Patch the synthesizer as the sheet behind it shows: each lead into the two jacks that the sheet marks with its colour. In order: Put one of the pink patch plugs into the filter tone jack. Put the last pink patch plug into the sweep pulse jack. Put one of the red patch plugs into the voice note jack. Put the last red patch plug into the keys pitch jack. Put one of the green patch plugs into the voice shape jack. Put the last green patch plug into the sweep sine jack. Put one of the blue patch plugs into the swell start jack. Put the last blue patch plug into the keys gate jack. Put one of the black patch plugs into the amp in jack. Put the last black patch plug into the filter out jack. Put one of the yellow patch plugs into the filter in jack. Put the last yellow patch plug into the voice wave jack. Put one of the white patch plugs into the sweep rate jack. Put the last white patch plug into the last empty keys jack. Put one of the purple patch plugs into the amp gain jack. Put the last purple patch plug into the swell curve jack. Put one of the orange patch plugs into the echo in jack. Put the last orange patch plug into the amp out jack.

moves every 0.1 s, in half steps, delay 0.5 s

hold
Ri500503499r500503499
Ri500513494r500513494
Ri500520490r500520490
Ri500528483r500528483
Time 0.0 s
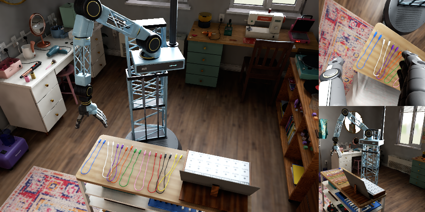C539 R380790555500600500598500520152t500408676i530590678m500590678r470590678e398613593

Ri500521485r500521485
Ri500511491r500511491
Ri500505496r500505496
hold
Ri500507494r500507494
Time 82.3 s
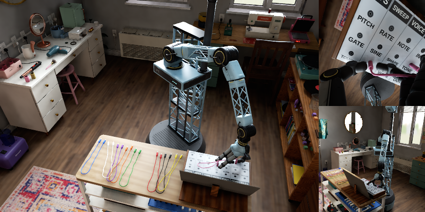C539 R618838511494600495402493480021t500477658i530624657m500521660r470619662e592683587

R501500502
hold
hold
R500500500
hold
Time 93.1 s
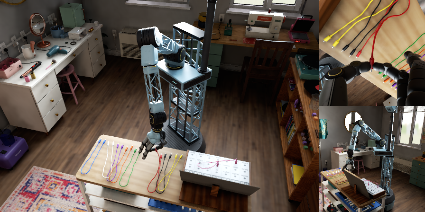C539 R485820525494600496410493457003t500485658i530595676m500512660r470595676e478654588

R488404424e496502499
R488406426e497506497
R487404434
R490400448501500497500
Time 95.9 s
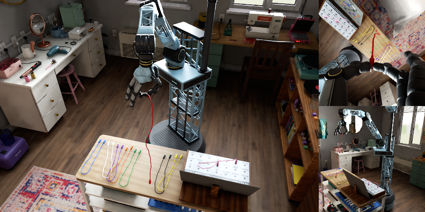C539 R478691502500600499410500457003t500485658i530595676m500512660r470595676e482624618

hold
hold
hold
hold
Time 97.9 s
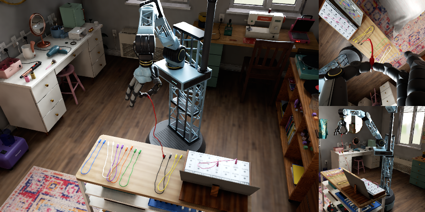C539 R477691502500600499410500457003t500486658i530595676m500512660r470595676e482624618

hold
hold
hold
hold
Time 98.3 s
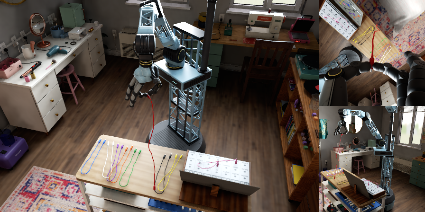C539 R477691502500600499410500457003t500486658i530595676m500512660r470595676e482624618

hold
hold
hold
hold
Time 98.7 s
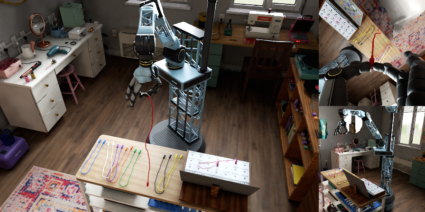C539 R477691502500600499410500457003t500485658i530595676m500512660r470595676e482624618

hold
hold
hold
hold
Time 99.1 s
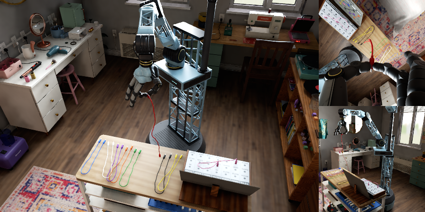C539 R477691502500600499410500457003t500485658i530595676m500512660r470595676e482624618

hold
hold
hold
hold
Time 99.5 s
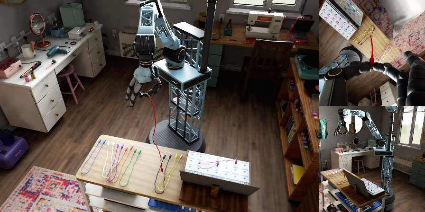C539 R477691502500600499410500457003t500485658i530595676m500512660r470595676e482624618

hold
hold
hold
hold
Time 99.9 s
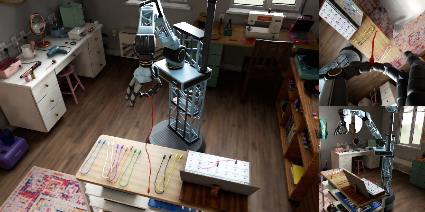C539 R477691502500600499410500457003t500486658i530595676m500512660r470595676e482624618

hold
hold
hold
Rt500516490i500499501m500472480r500499500
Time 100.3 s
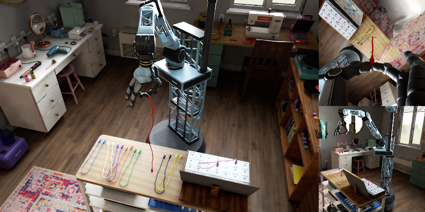C539 R477691502500600499410500457003t500485658i530595676m500512660r470595676e482624618

hold
hold
hold
hold
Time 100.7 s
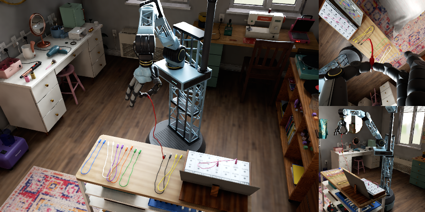C539 R477691502500600499410500457003t500485658i530595676m500512660r470595676e482624618

hold
hold
hold
hold
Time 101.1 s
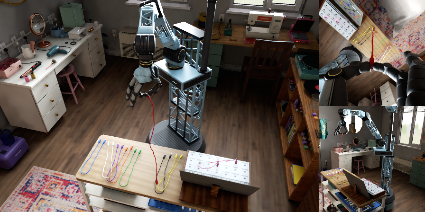C539 R477691502500600499410500457003t500485658i530594677m500512660r470594676e482624618

hold
hold
hold
hold
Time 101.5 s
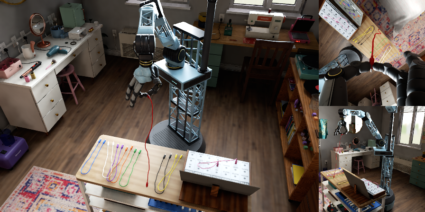C539 R477691502500600499410500457003t500485658i530594677m500512660r470594676e482624618

hold
hold
hold
hold
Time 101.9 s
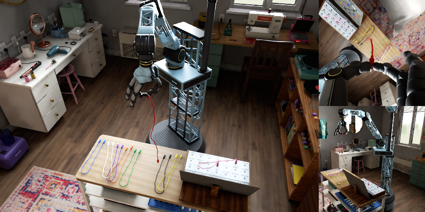C539 R477691502500600499410500457003t500485658i530594677m500512660r470594676e482624618

hold
hold
hold
hold
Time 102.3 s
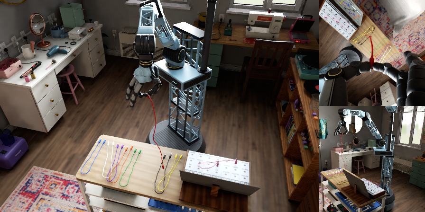C539 R477691502500600499410500457003t500485658i530594677m500512660r470594676e482624618

hold
hold
hold
hold
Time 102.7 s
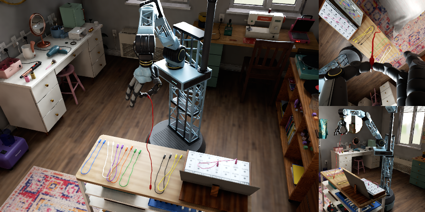C539 R477691502500600499410500457003t500485658i530594677m500512660r470594676e482624618

hold
hold
hold
hold
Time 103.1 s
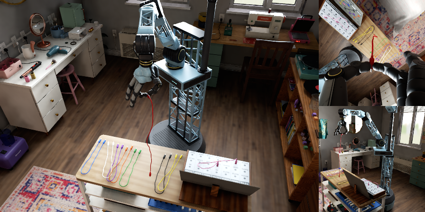C539 R477691502500600499410500457003t500485658i530594677m500512660r470594676e482624618

hold
hold
hold
hold
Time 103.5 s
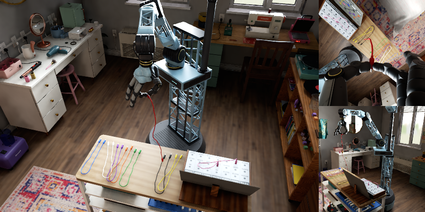C539 R477691502500600499410500457003t500485658i530594677m500512660r470594676e482624618

hold
hold
hold
hold
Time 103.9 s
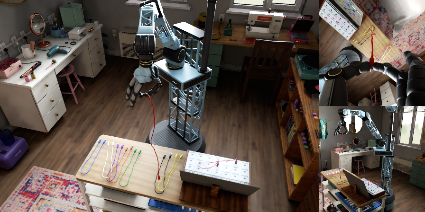C539 R477691502500600499410500457003t500485658i530594677m500512660r470594676e482624618

R499500503
R496500508
R490500519e491494516
R485500529
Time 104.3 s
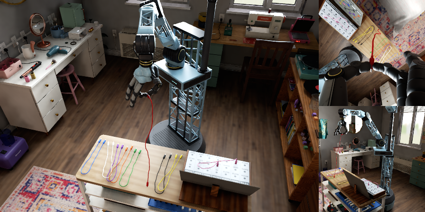C539 R477691502500600499410500457003t500485658i530594677m500512660r470594676e482624618

R479502535
R479502537
R478502540
R478502540
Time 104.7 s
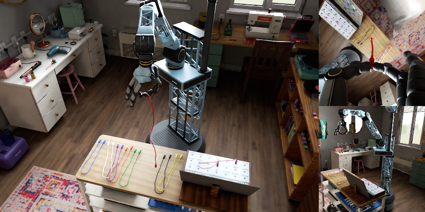C539 R477691504500600499410500456003t500485658i530594677m500512660r470594676e482623620

R478502540
R478502540
R479502537
R477502538
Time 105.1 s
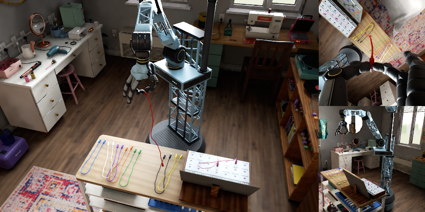C539 R473692510500600499410500457003t500485658i530594677m500512660r470594676e481621626

R478502540
R480504539
R479512537
R482524532
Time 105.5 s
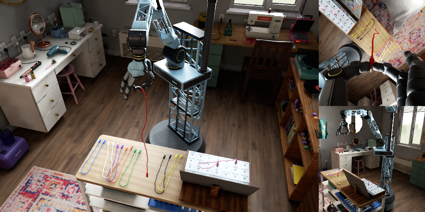C539 R468693519500600499410500457003t500485658i530594677m500512661r470594676e482616633

R489550523e491498512
R501574515
R523598505497502499500
R547612500492502496500
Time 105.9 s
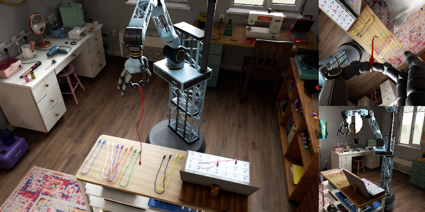C539 R464694527500600499410500457003t500485658i530594677m500512661r470594676e483613640

R566612502482502492500
R576606505472504487500
R579598506465506485500e503488533
R576594505460508484500
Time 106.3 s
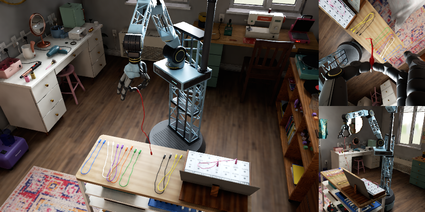C539 R463709531501600499410500457003t500485658i530594677m500512661r470594676e482612643

R573592503460508484500
R572590504462506484500
R567586504463506486500
R562582501464506487500
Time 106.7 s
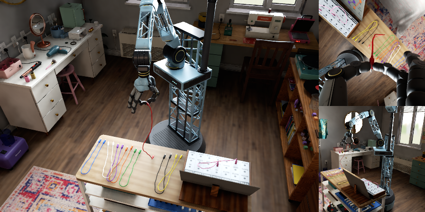C539 R479733531508598482409500460003t500485658i530594677m500512661r470594676e483611646

R563578503466506487500
R560576502467506486500
R558574503468506488500
R558572501469506490500e439572420
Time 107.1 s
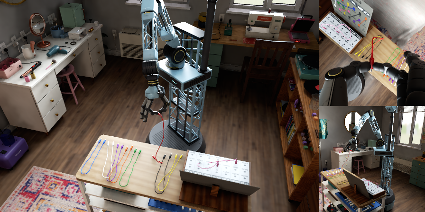C539 R493750531516590459407500464003t500485658i530594677m500512660r470594676e481612648

R554566502471506491500e454574412
R547558502476504492500
R541552502478504493500
R539550501479504495500
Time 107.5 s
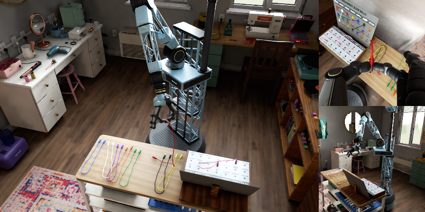C539 R507768531521574436405499468003t500485658i530594677m500512660r470594676e463623637

R539550501479504495500
R539550501479504495500
R537548502479504495500
R536548500479504495500
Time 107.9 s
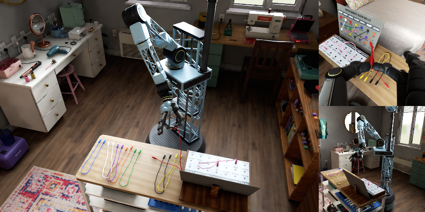C539 R516779531522562424404499472003t500485658i530594677m500512660r470594676e456635624

R538548499479504495500
R539550501479504495500m500472478
R539550501479504495500
R539550501479504495500e515628441
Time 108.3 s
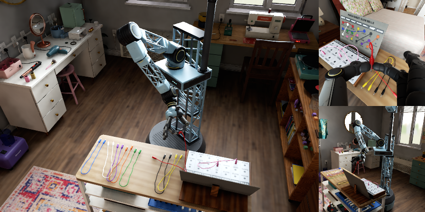C539 R525791531521547414403498475003t500485658i530594677m500512660r470594676e447662603

R537550502480506497500
R539550501480506497500
R539552501477504495500
R538556499475504496500
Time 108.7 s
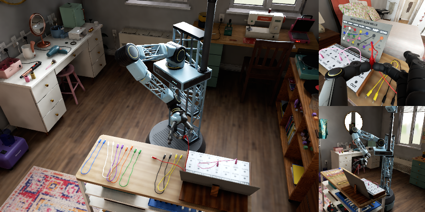C539 R533800531521535409403498477003t500485658i530594677m500512660r470594676e445683592

R536558500477504495500
R530562500477504495500
R520566501477504495500
R511562500486504497500
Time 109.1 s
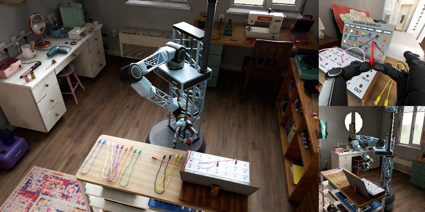C539 R542811531518518403402497481003t500485658i530594677m500512660r470594676e451716579

R503550503496502499500e523552498
R501530502
R500518500
hold
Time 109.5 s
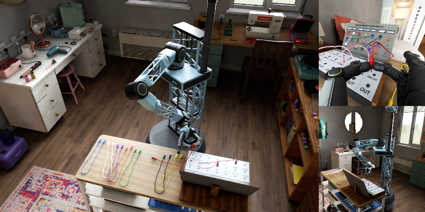C539 R547823531516503401401497484003t500485658i530594677m500512660r470594676e457736575

hold
hold
hold
R499504504
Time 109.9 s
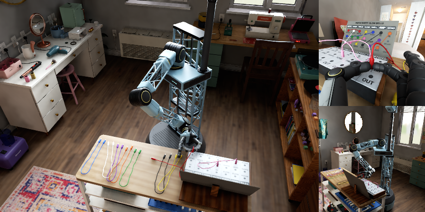C539 R549832531515498401401497486003t500485658i530594677m500512660r470594676e462749574

R500508506501500497500
R498508507
R498508507501500497500
R501508502
R501508496
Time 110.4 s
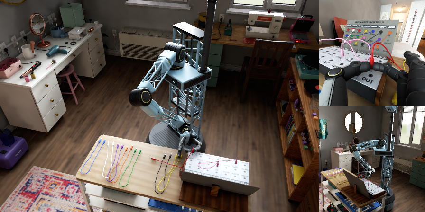C539 R548832531514499401401497486003t500485658i530594677m500512660r470594676e462750574

R502506493
R500504494
R501502496
R500502500
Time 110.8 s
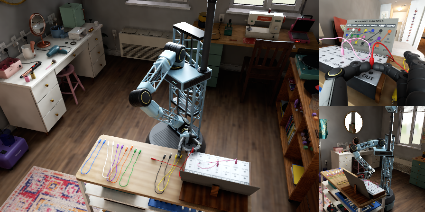C539 R548834532514499401401499486003t500485658i530594677m500512660r470594676e462752575

R499504503
R499504503
R500504500
R500506500
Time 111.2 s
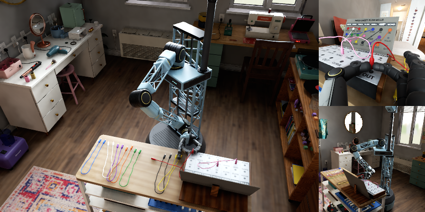C539 R548836531514499401401499486003t500485658i530594677m500512660r470594676e462753575

R500508500
R500506500
R499504503
hold
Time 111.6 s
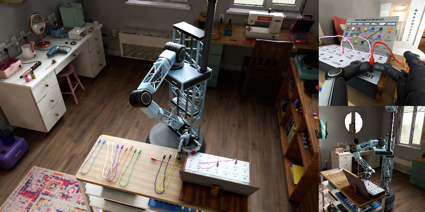C539 R548836531514499401401499486003t500485658i530594677m500512660r470594676e462753575

R500502500
R500500500
hold
hold
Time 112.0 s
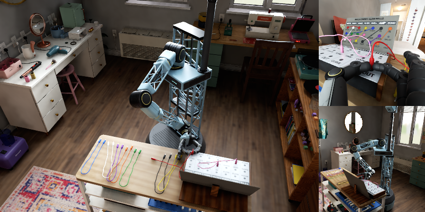C539 R548837531514499401401499486003t500485658i530594677m500512660r470594676e462754575

hold
Rt500512493m500478485
Rt500504498m500492496
Rt500499500m500500501
Rm500501500
Rt500499500
Rt500499500m500501499
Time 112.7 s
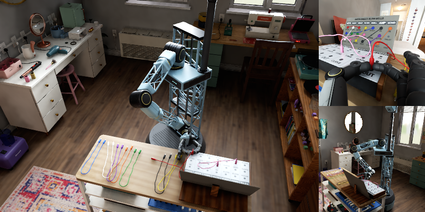C539 R548837531514499401401499486003t500485658i530594677m500512660r470594676e462754575

Rt500496500m500503500
Rt500492499i500510495m500508499r500510495
Rt500490500i500517491r500517491
Rt500492500i500521487r500517491
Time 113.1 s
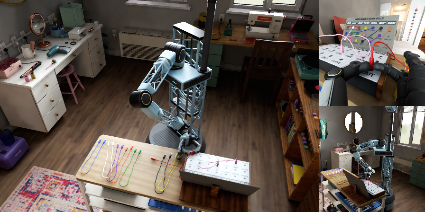C539 R548837531514499401401499486006t500484658i530594677m500513661r470594676e462754575

Rt500494500i500519487m500502500r500516489
Rt500497500i500513490r500514489
Ri500508493r500511491
R500498500504500501500t500500501i500503497
R500498500509500501500t500501500i500505496
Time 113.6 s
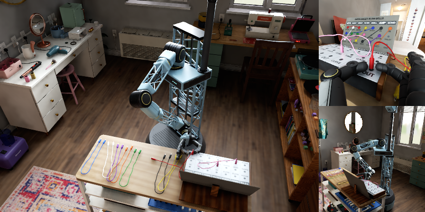C539 R548837531514499401401499486022t500475658i530610669m500520660r470609669e462754575

R499498498520500503500t500503500i500503497r500502499
R499498498532502506500t500504500i500504496
R499494498541502507500i500502498
R501494497545502507500
